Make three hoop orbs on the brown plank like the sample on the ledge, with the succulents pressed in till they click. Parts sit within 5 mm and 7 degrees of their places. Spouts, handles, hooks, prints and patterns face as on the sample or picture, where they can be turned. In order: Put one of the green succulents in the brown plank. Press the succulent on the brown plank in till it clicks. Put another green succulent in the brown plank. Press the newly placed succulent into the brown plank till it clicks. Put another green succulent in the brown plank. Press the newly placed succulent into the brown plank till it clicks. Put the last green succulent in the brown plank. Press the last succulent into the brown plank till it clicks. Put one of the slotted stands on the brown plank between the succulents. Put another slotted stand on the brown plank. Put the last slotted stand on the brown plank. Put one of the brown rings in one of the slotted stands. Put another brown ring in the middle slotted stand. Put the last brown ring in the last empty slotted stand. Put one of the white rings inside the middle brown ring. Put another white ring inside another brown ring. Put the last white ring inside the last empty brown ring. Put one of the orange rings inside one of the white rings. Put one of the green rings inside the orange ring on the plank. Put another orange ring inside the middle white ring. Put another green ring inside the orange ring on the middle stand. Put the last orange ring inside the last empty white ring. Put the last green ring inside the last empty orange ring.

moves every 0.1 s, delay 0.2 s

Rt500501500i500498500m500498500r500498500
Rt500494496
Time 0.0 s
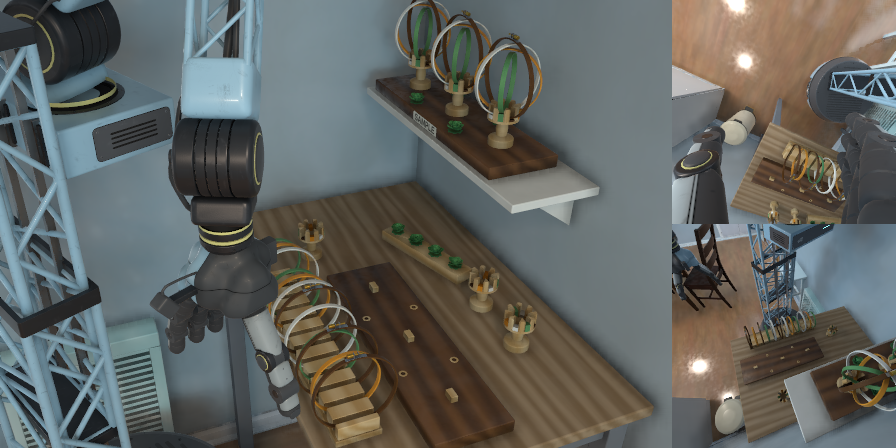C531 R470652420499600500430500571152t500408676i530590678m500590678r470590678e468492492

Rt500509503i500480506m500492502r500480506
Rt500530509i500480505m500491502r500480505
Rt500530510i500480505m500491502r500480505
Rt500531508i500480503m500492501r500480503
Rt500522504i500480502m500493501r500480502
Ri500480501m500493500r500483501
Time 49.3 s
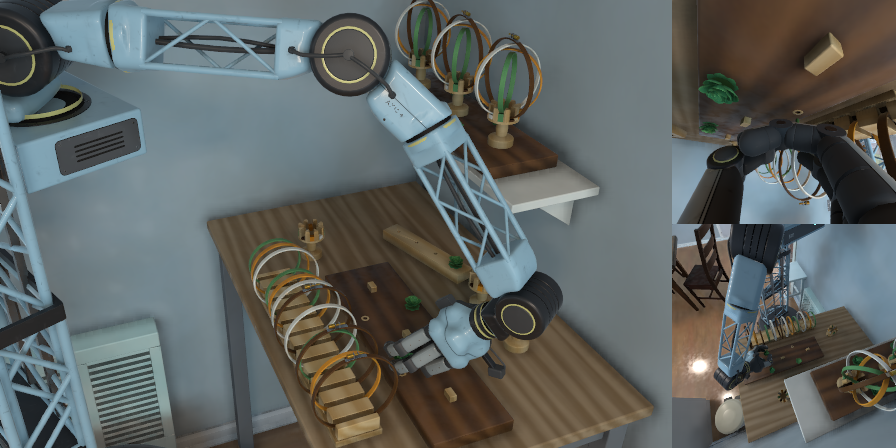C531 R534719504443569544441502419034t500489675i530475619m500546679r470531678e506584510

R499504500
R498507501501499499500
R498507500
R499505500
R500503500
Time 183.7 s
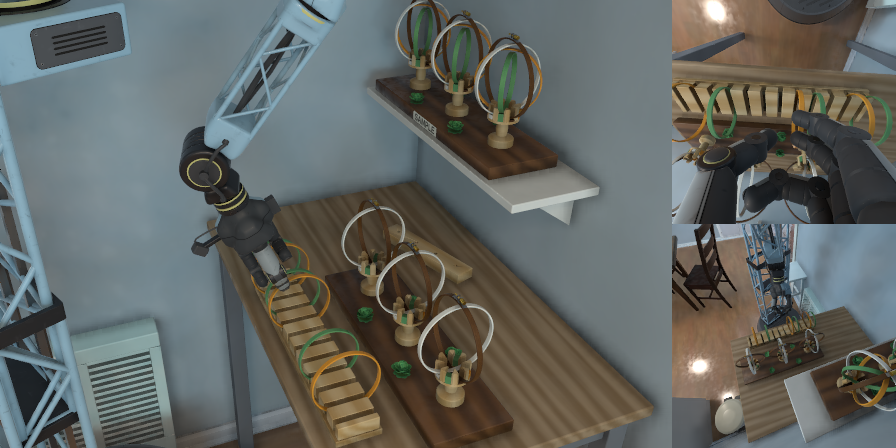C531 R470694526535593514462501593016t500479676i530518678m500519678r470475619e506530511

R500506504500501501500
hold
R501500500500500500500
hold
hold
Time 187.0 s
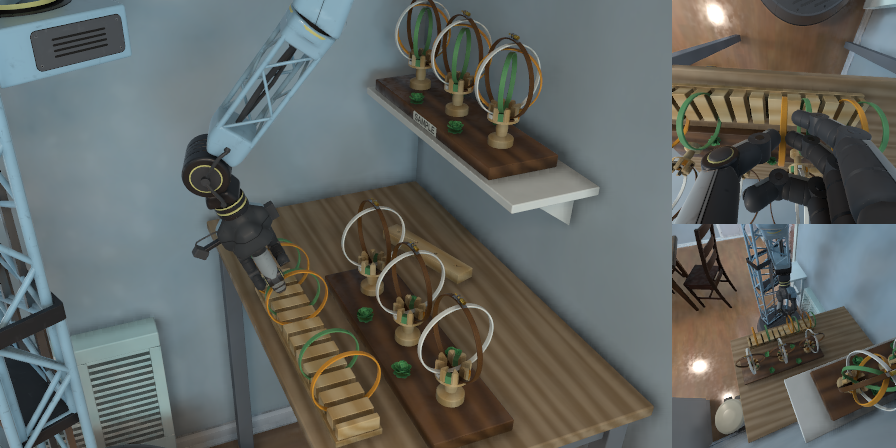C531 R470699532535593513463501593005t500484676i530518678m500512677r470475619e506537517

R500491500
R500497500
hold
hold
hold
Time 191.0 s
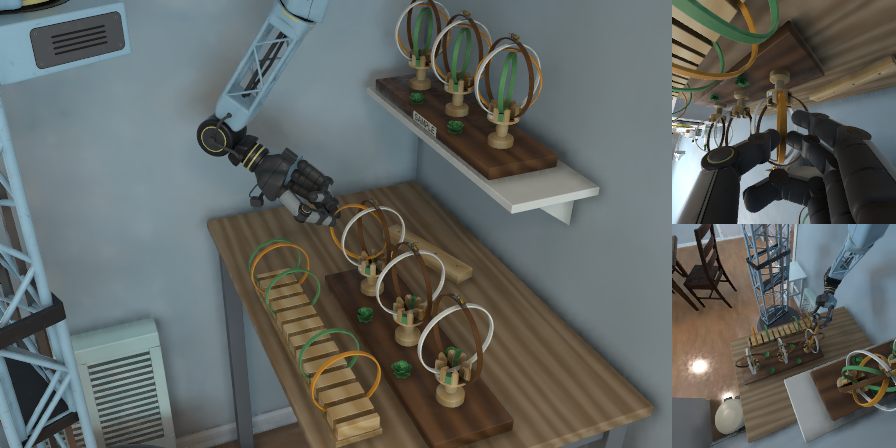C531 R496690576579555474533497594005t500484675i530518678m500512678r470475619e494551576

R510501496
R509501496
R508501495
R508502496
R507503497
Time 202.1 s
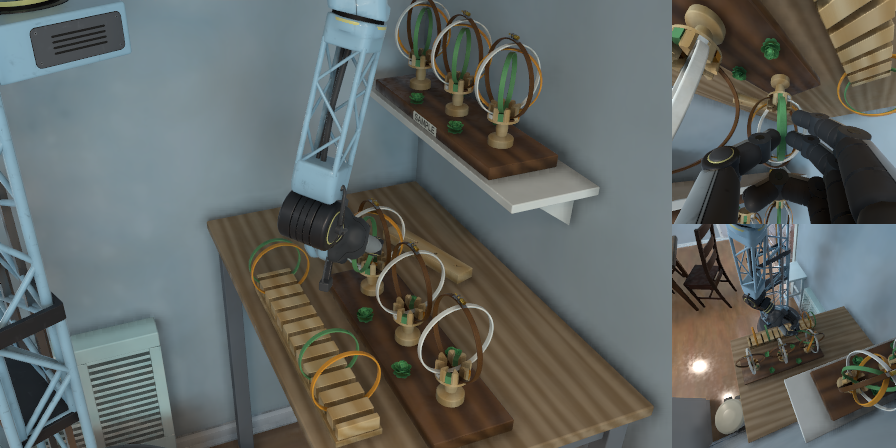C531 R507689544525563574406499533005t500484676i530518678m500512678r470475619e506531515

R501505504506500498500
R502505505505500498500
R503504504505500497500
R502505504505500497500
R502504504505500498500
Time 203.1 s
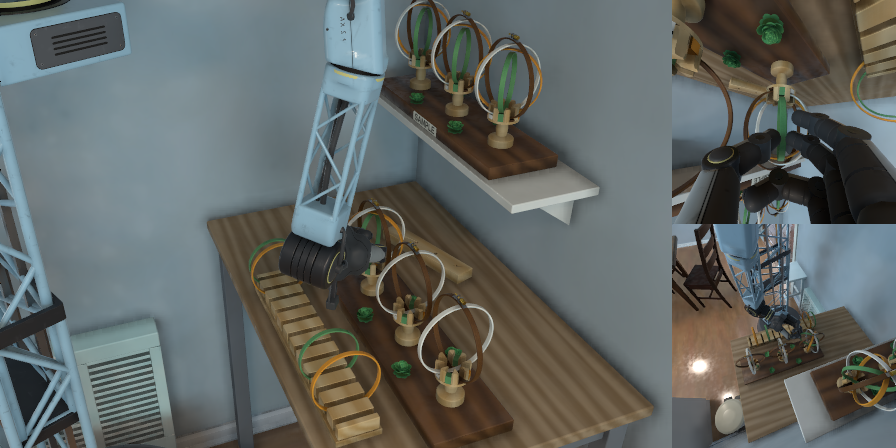C531 R510693548529546584405500532005t500484676i530518678m500512678r470475619e505546505

R503505507503500499500
R503505507
R503503505
hold
hold
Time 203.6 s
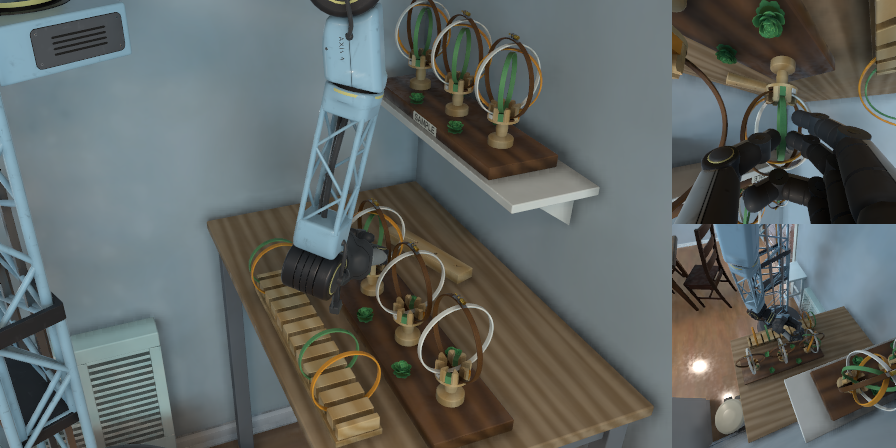C531 R511696551530541586405500532005t500484676i530518678m500512678r470475619e505552503

hold
Rt500493500m500503500
Rt500495499
Rt500495499m500503500
Rt500497500m500504500
Rt500499501m500504501
Rt500501501
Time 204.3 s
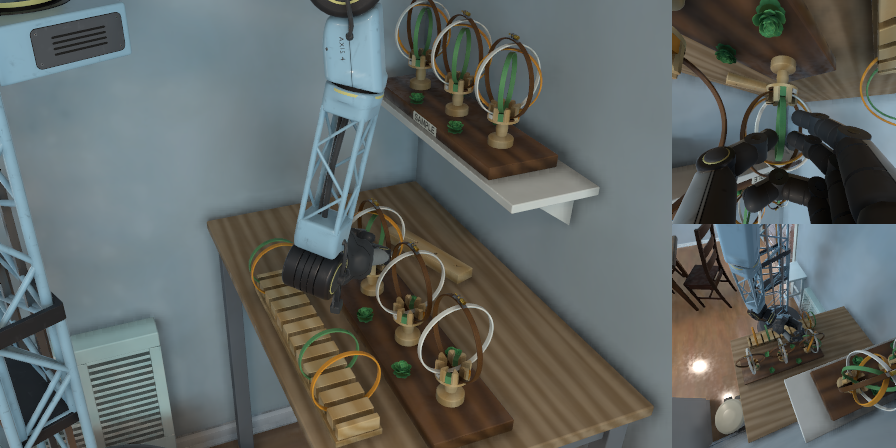C531 R511696552530541586405500532012t500479675i530518678m500514677r470475619e505553504

hold
Rm500501500
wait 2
R498498495
R495496490
R491493485498501500500
R487492485497502501500
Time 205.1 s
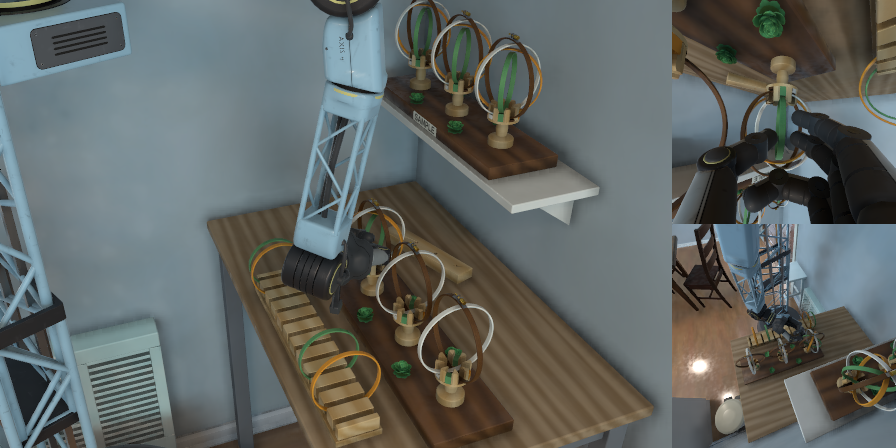C531 R511695550530541586405500532015t500479676i530518678m500518678r470475619e505552503

R481491492494504503500
R475492502490507504500
R473491510487510506500
R471493512485511507500
R472494512485511508500
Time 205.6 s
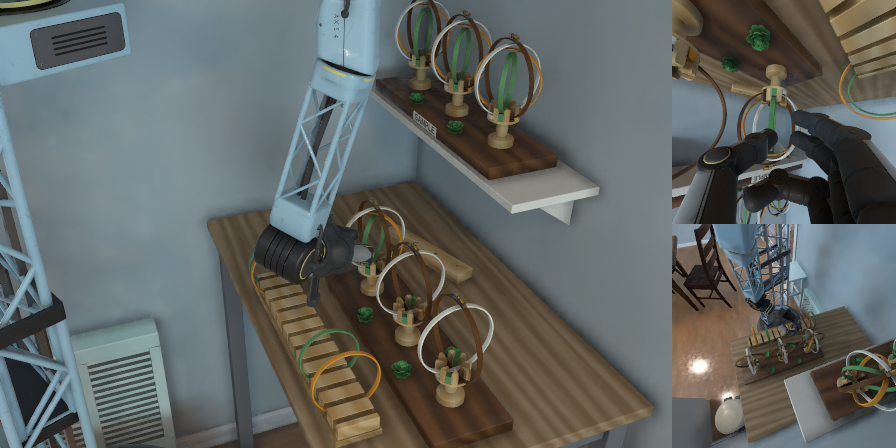C531 R502691547534551579408501540015t500479676i530518678m500518678r470475619e505545503

R473495512485511509500
R475495512486511509500e501476534
R476496511486512510500
R476497510487512510500
R475498510487513511500
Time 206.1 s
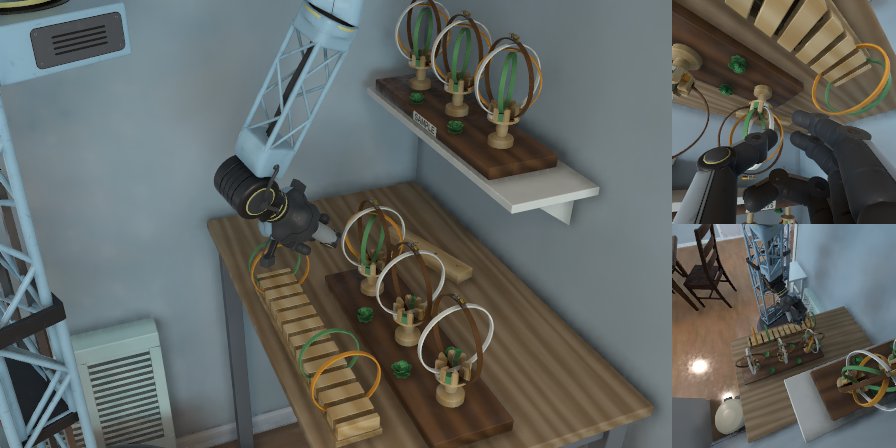C531 R489689552539574555418501557015t500479676i530518678m500518678r470475619e506532518

R475498511488513511500
R474499510489513511500
R472501509490514511500e493489541
R469503509491515511500e493493538
R465507509492516510500e493505536
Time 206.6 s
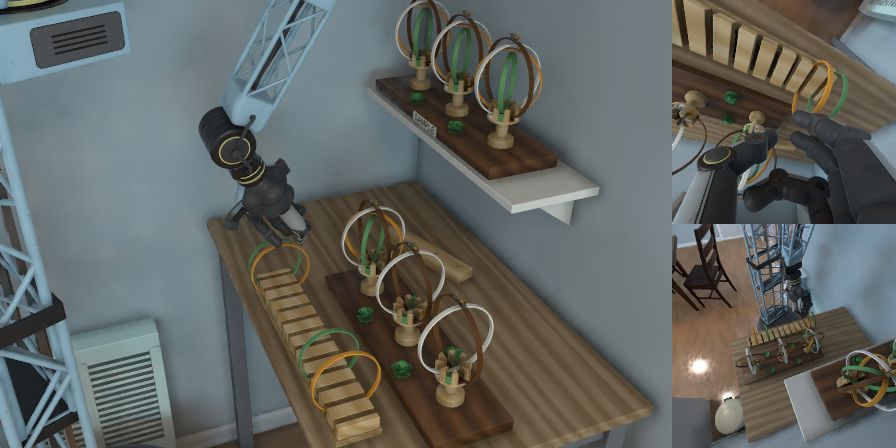C531 R476689555533589530432500574015t500479676i530518678m500518678r470475619e504523539

R462512508494517508500e496516531
R462518505496517506500e499530520
R467521502498515503500
R480520502500510501500
R492516502500505500500
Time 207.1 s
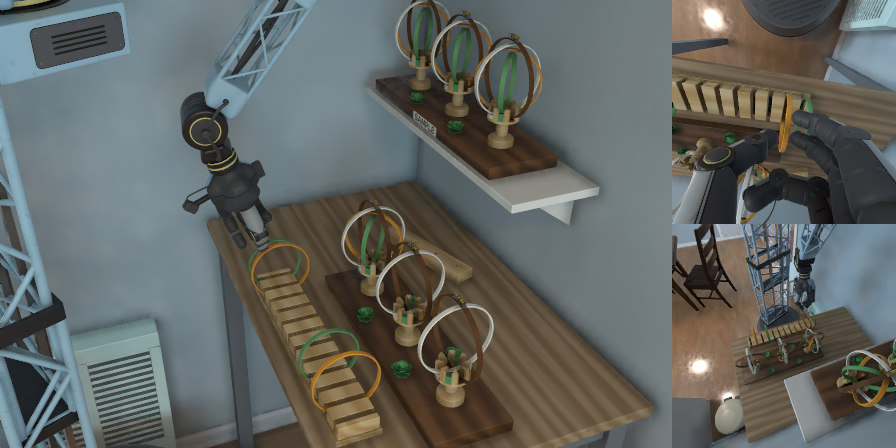C531 R457694558526596512456501590015t500479676i530518678m500518678r470475619e502528554

R499509501500502500500
hold
hold
R502503501
R505507502
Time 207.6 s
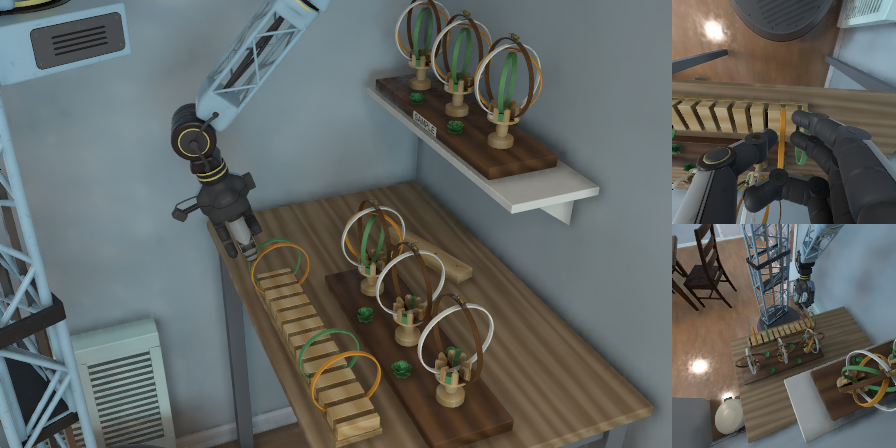C531 R454700558527596510462501593015t500479676i530518678m500518678r470475619e502538556

R507511503
R507511502500501499500e501508499
R507510502e501508498
R506508502500500500500
hold
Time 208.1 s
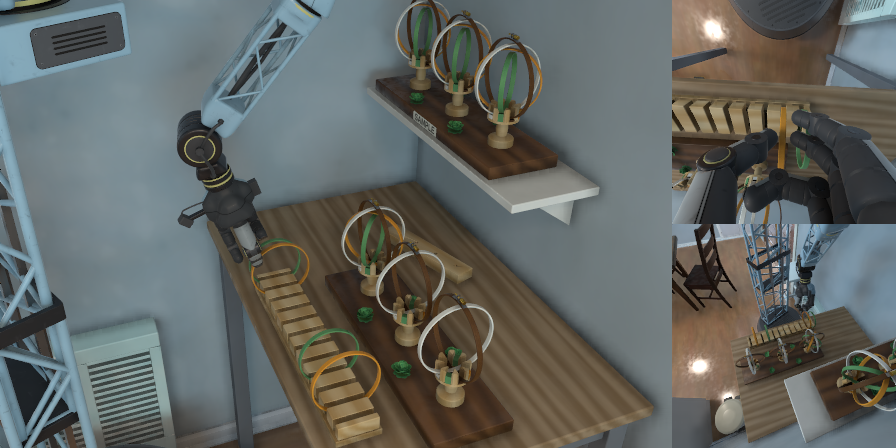C531 R457704559528596510463501593015t500479676i530518678m500518678r470475619e502541557

R501502501
hold
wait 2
Rt500504500m500494499
hold
Rm500494499
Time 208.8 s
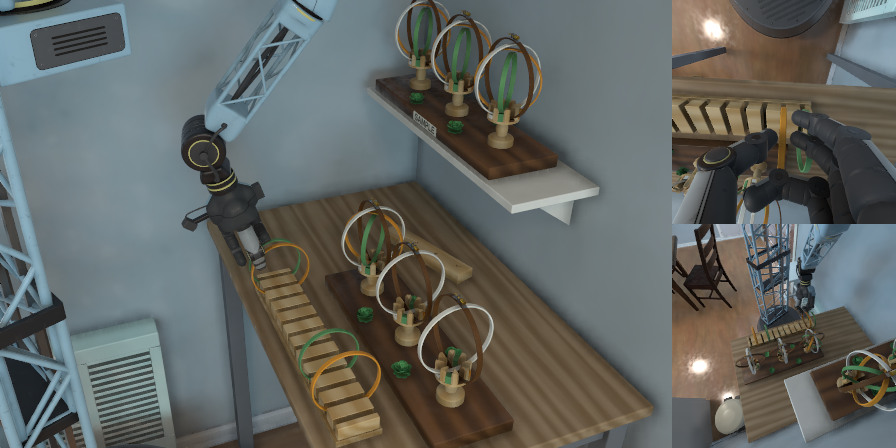C531 R458706560527596510463501593015t500479676i530518678m500518678r470475619e502542556

Rm500494499
Rm500493498
Rt500502500m500492497
Rt500504499m500492497
Rt500505499
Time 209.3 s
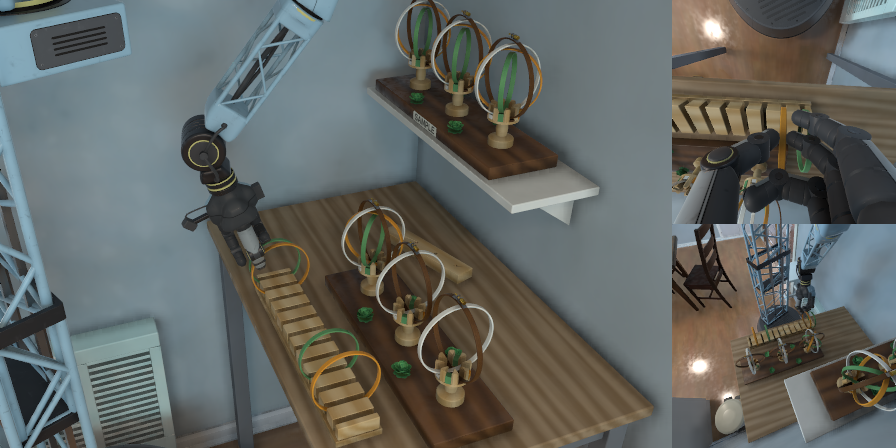C531 R458706560527596510463501593006t500482676i530518678m500512677r470475619e502542556

Rt500507498m500492497
Rt500508497
hold
hold
R500494500
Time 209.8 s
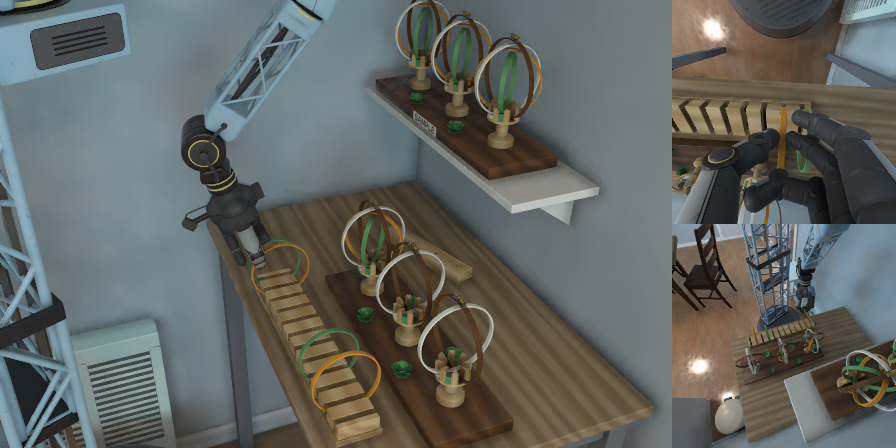C531 R458706560527596510463501593005t500483676i530518678m500511677r470475619e502542556

R500488500
R500482500
R500479500e500478499
R500480500e500480496
R501484500
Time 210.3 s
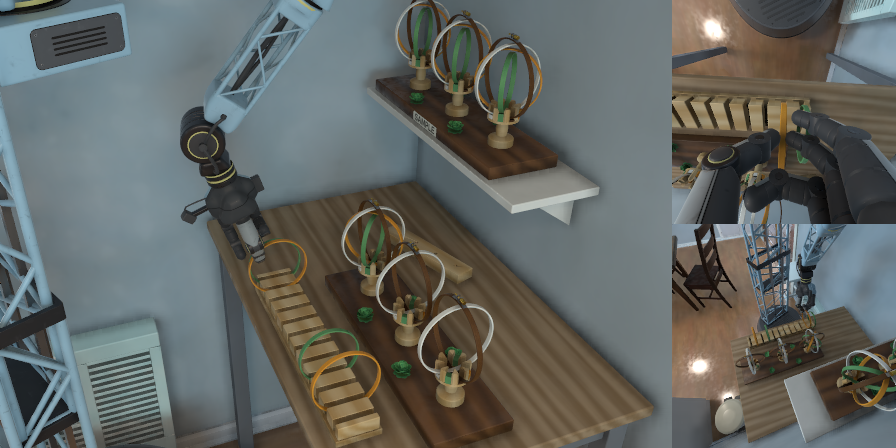C531 R458701560527596510463501593005t500483676i530518678m500511677r470475619e502538557

R499492499
R500496500
hold
hold
R503499498500502500500
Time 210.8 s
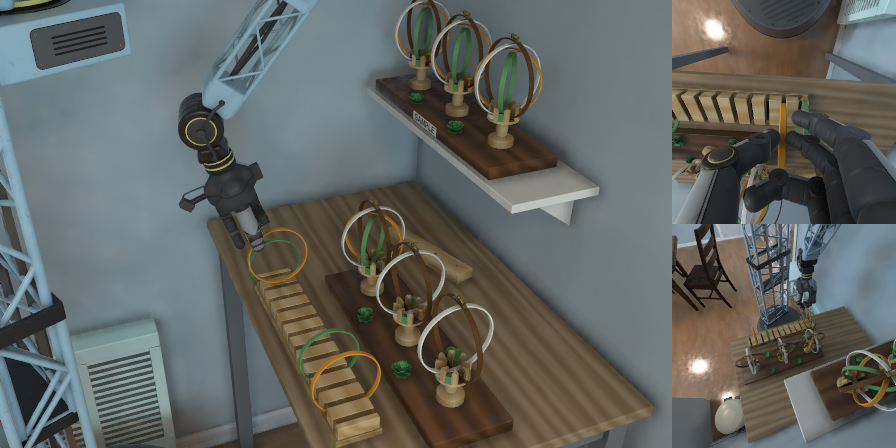C531 R458695560527596510463501593005t500483676i530518678m500511677r470475619e502531556

R507498496500505500500
R513496493500509500500
R519494489500512499500
R525492486501515497500e504488475
R528492483501518495500e505491471
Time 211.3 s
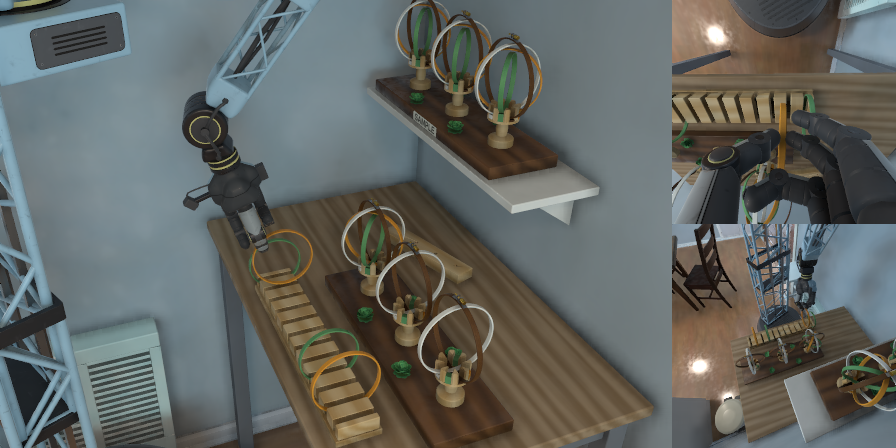C531 R461694558528596508471501596005t500483676i530518678m500511677r470475619e502529554

R528493483502518493500
R528493483501517491500
R528494485500516489500
R529493487500516487500e502507491
R529494487499515486500e502511494
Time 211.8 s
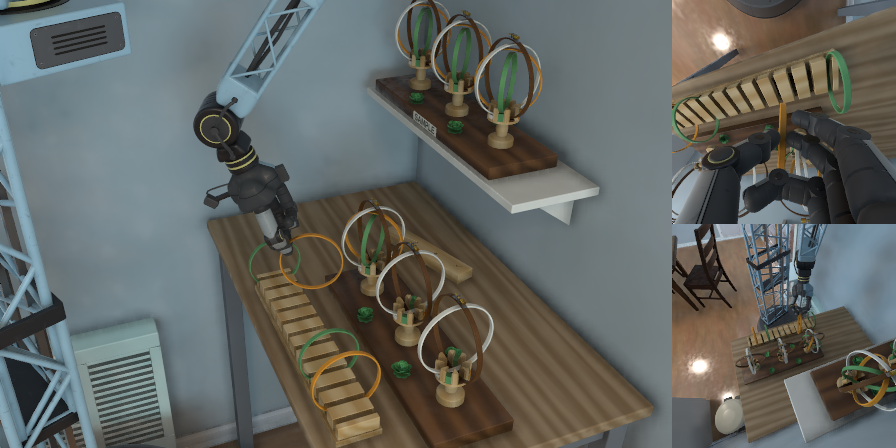C531 R476690550539592500500500600005t500483676i530518678m500511677r470475619e504525542

R530494487499515486500e502509497
R531494489498514486500e501509503
R532494491497514486500e500510506
R532495491496512487500e500509507
R530497491496510489500e500508506
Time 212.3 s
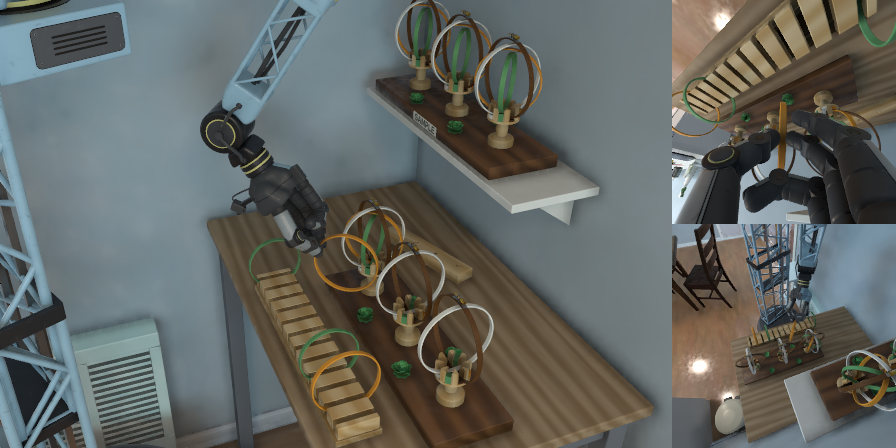C531 R493686543559579484528499596005t500483676i530518678m500511677r470475619e505529540

R523500493497506492500e500508505
R515503496e500507502
R507503498499501498500e501503500
hold
hold
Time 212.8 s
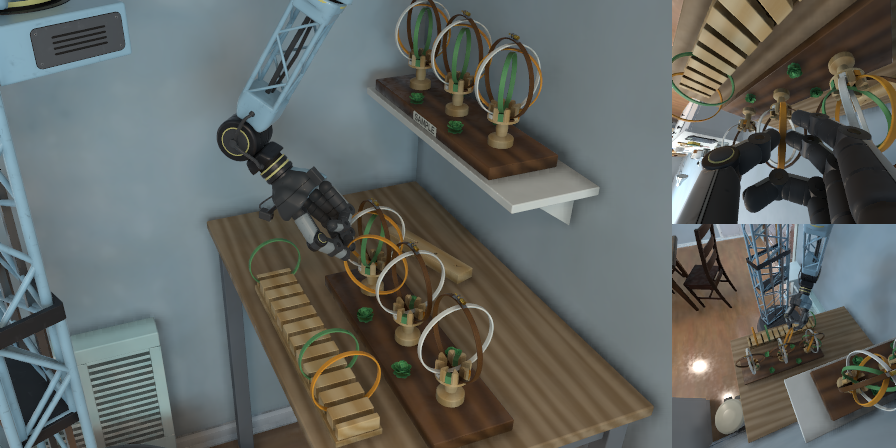C531 R503686539566571475537499593005t500483676i530518678m500511677r470475619e505532541

hold
hold
R503503499
R506506497
R509508496
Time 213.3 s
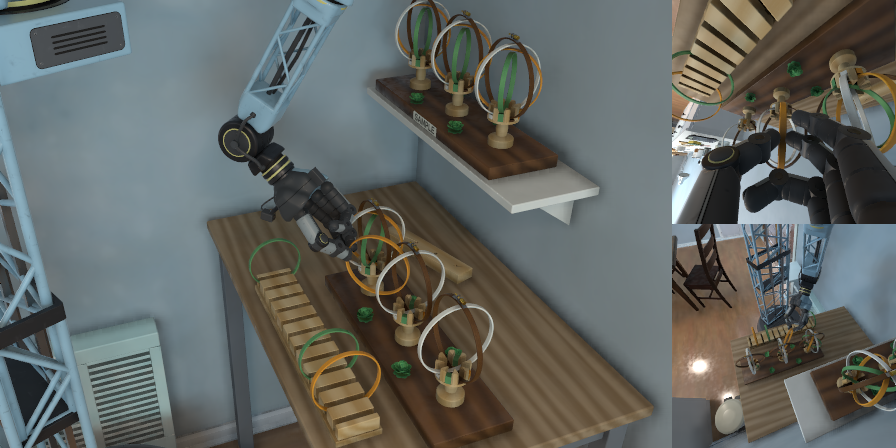C531 R504686539566571474538499593005t500483676i530518678m500511677r470475619e505532541

R511507495
R511506495
R511504494
R511503495e501499492
R510502496
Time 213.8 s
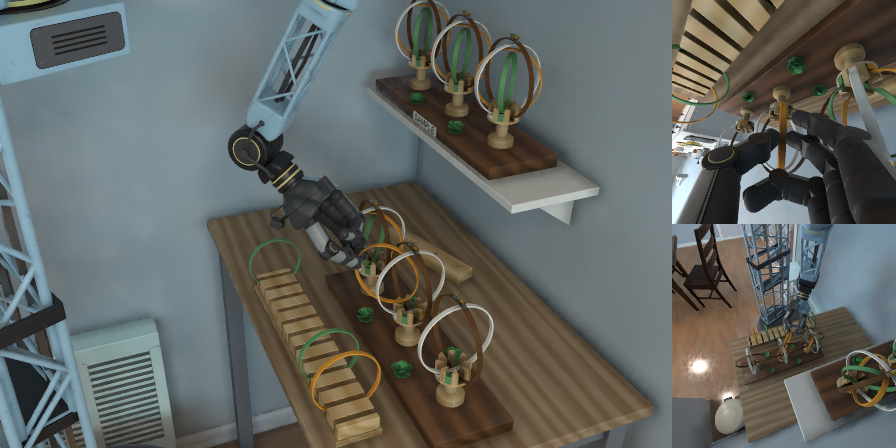C531 R509690537566571474538499593005t500483676i530518678m500511677r470475619e505534540

R509501496
R509501496
R510501496
R510501496
R510500495
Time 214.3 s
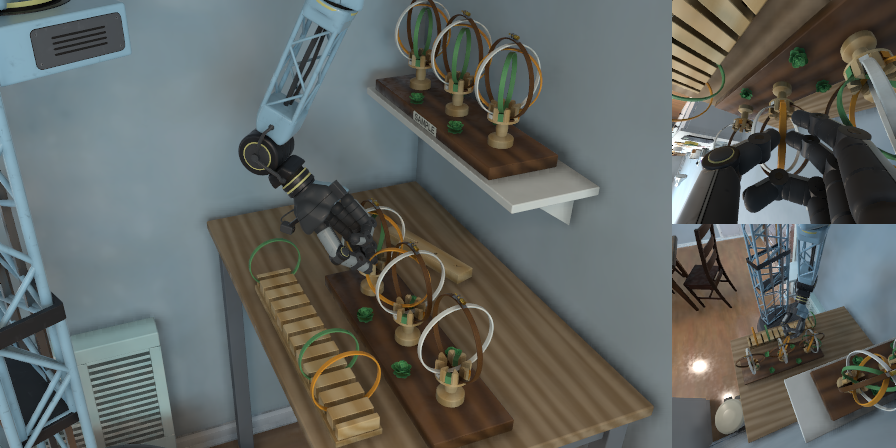C531 R514691535566571474538499593005t500483676i530518678m500511677r470475619e506533537

R509501496
R508502496
R506503497e501501493
R504502498e501501493
Re500501499
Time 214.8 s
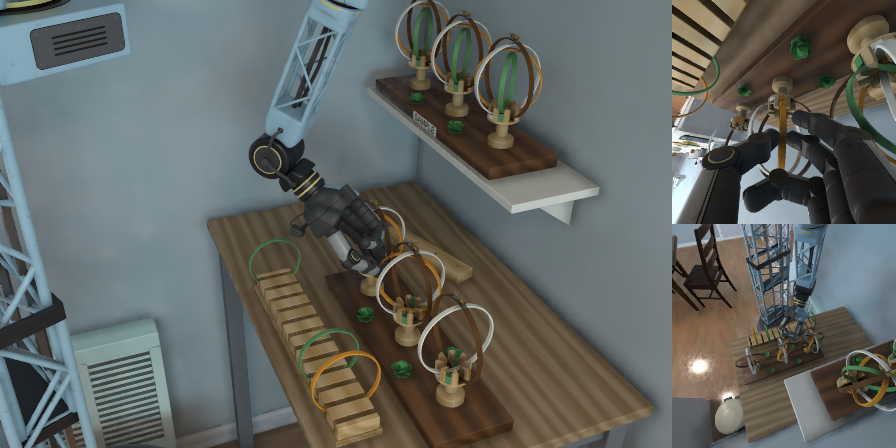C531 R519692533566571474538499593005t500483676i530518678m500511677r470475619e506533535

hold
hold
hold
Rt500493500m500503500
Rt500495499
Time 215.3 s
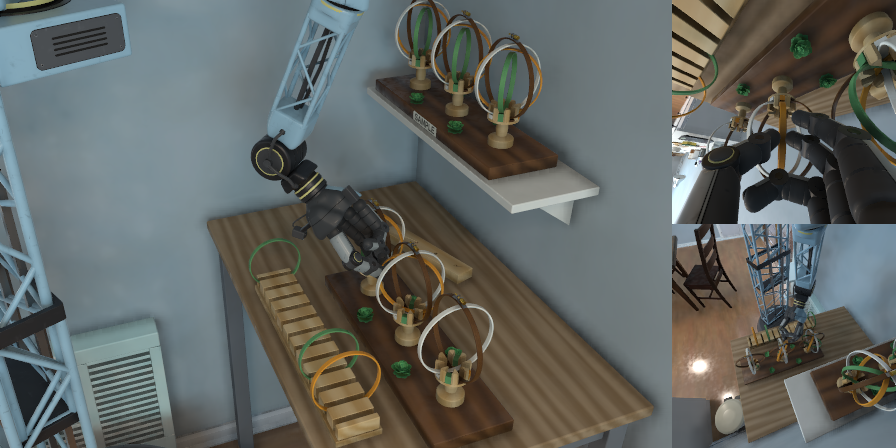C531 R519692533566571474538499593005t500483676i530518678m500511677r470475619e506533535

Rm500503500
Rt500497500m500504500
Rt500499500m500505500
Rt500500501
Rm500502501
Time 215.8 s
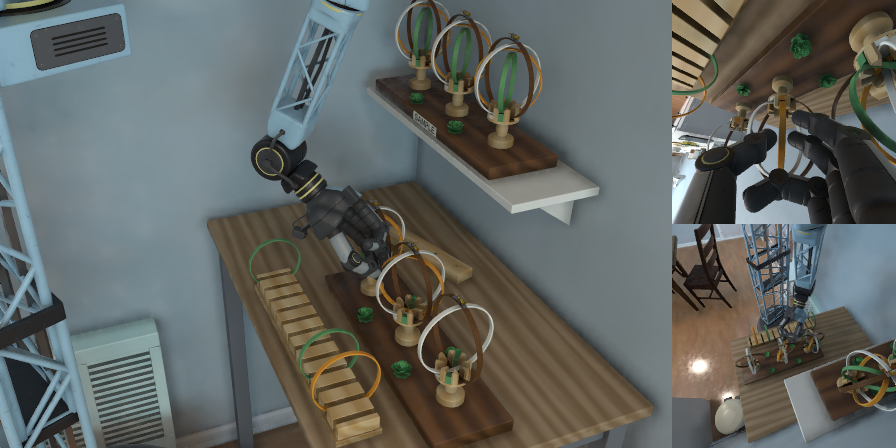C531 R519692533566571474538499593014t500478675i530518678m500515677r470475619e506533535

hold
Rt500501500
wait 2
R496497502
R492494503
R486491505500499500500
R482490503501498501500e500492499
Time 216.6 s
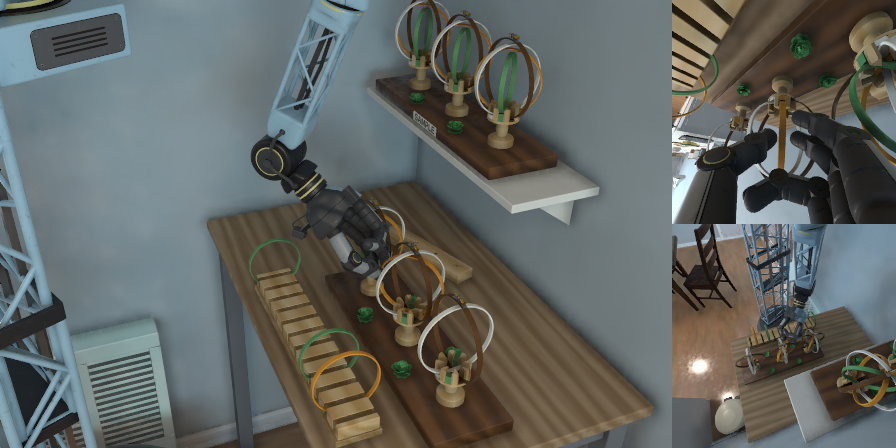C531 R519692533566571474538499593016t500479676i530518678m500518678r470475619e506533535

R478492494501495503500e500494492
R478495482501491504500e501494482
R477499473501487506500e501495474
R477501468502484507500e501494468
R478503466502483508500e500494466
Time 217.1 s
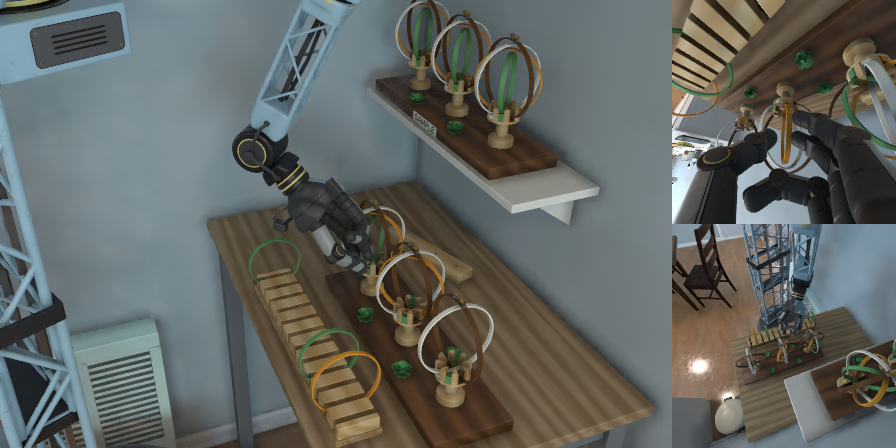C531 R510688531565573479531499595016t500479676i530518678m500518678r470475619e506530533

R477504466501483509500e499494467
R478505466500483508500e499495468
R477505466499483508500e498496468
R477507465499483508500
R477508465499483507500
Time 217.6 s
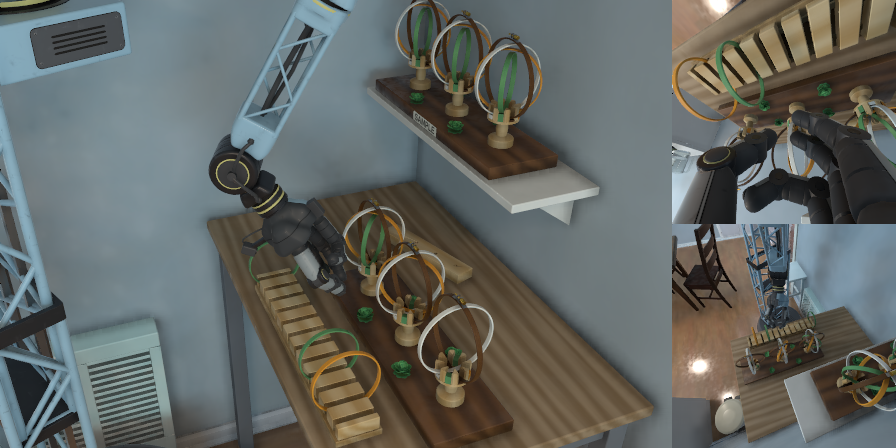C531 R498689515558582498503500600016t500479676i530518678m500518678r470475619e506527517

R475513466499483506500
R473517468499483504500e498521474
R475520473499485502500e497529475
R478521480500489500500
R489518489500494499500
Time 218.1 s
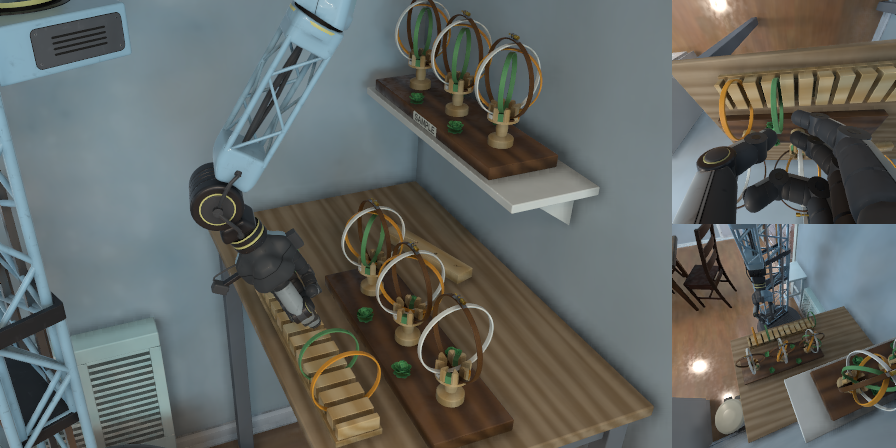C531 R486695499547587513474500596016t500479676i530518678m500518678r470475619e505531503

R497513497500497499500
R501507500
hold
hold
R500500501
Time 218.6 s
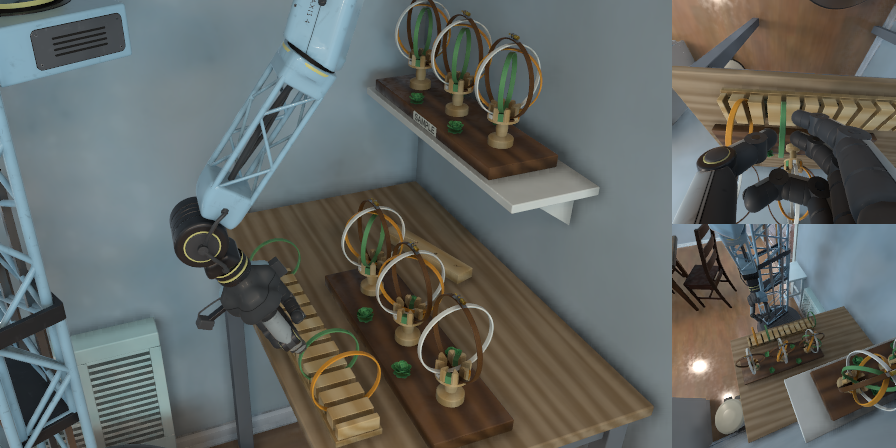C531 R480703493546587518463501593016t500479676i530518678m500518678r470475619e504542498

hold
hold
R502503500
R505506501
R508509503
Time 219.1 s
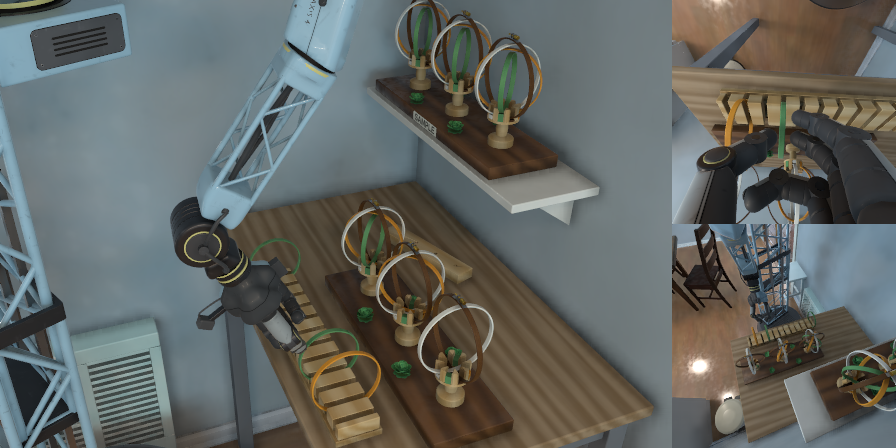C531 R480703494546587518463501593016t500479676i530518678m500518678r470475619e504542498

R509510504
R508509503
R506507502
R504504501
hold
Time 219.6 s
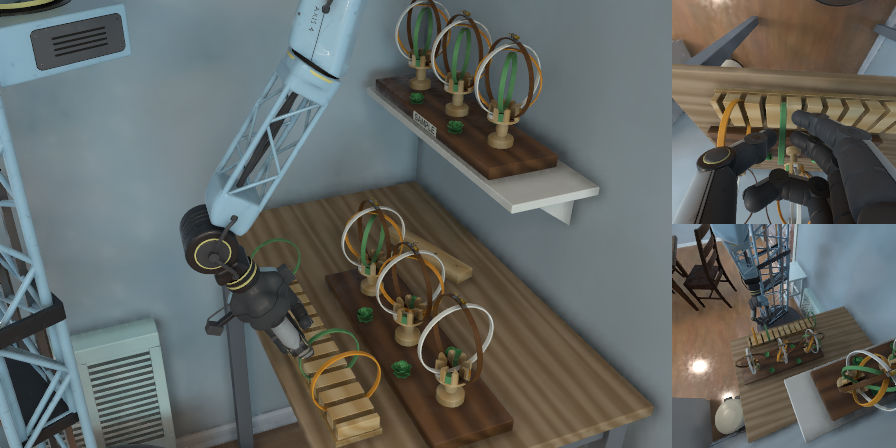C531 R484707495546587518463500593016t500479676i530518678m500518678r470475619e504545500

hold
hold
Rt500504500m500494499
hold
Rt500504500m500494499
Rm500494498
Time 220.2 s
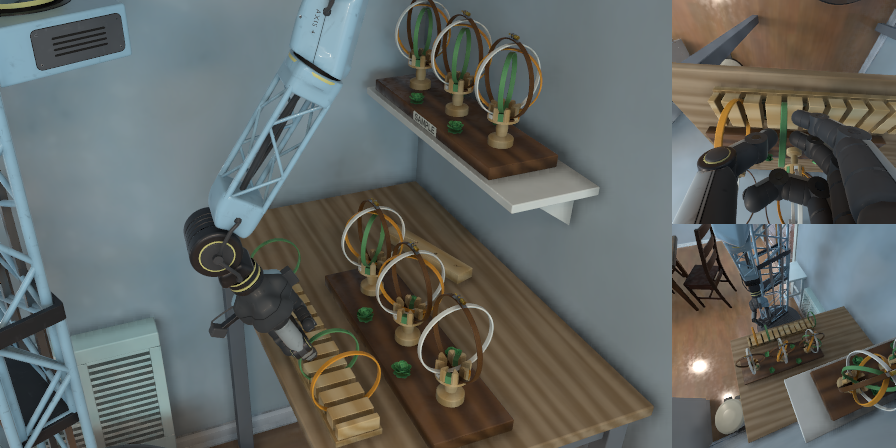C531 R485708495546587518463501593012t500480676i530518678m500516678r470475619e505545500

Rt500502500m500493498
Rt500503499m500492497
Rt500504499m500492497
Rt500506498
Rt500507497m500492497
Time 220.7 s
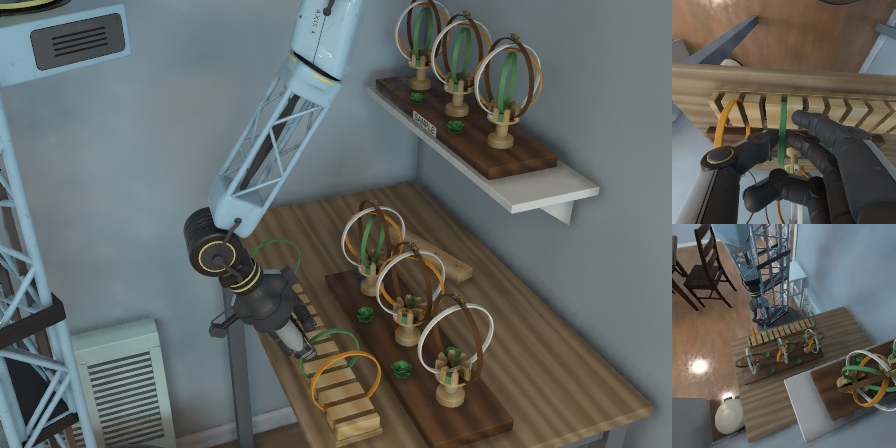C531 R485708495546587518463501593006t500482677i530518678m500511677r470475619e505545500

Rt500508497
hold
hold
R500495500
R500489500e500490496
R500481500
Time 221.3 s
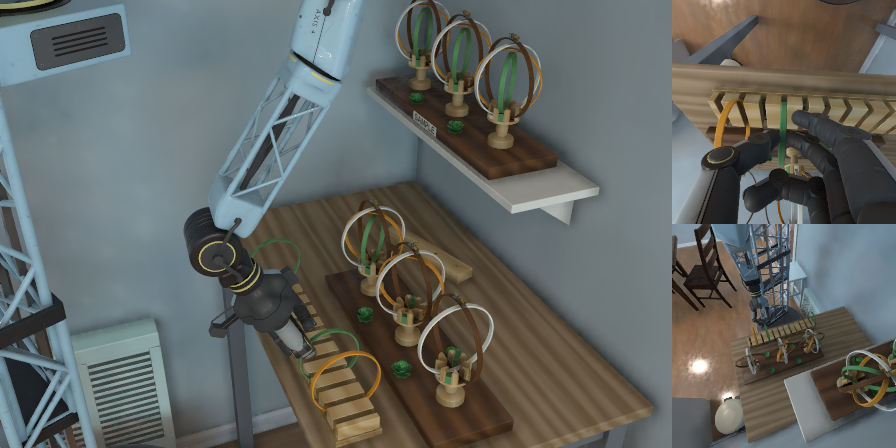C531 R485708495546587518463501593005t500483676i530518678m500511677r470475619e505545500

R500478500
R500480500
R500484501
hold
R500497500
